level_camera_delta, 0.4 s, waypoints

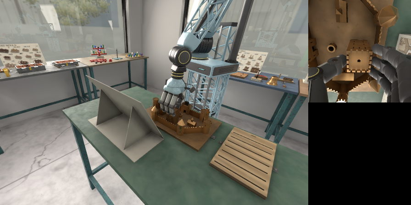R 116 382 655, -2 100 -3, -68 -3 -73, 50, tips 0 -39 176, 30 34 178, 0 35 178, -30 33 178. Base. Camera 483, 1 47 88, 100 -3 0

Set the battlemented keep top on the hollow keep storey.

R461456527499500500509t500496500i500506500m500505500r500506500 B500500500
